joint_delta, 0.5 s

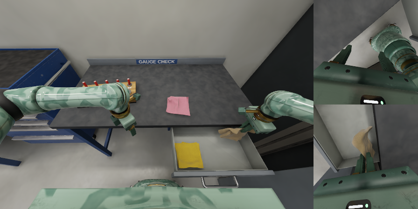R joints 51 82 -64 112 103 -87 -35, 375 -433 855, -1 1 -100, 100 1 -1, 6. L joints 82 39 -90 124 108 -108 69, 372 132 896, 0 0 -100, -77 -64 0, 80. Torso joints 314. Base. Head 0 52. Camera 151 0 1343, 62 0 -79, 0 -100 0

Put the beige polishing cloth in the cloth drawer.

R458465482459433566477498
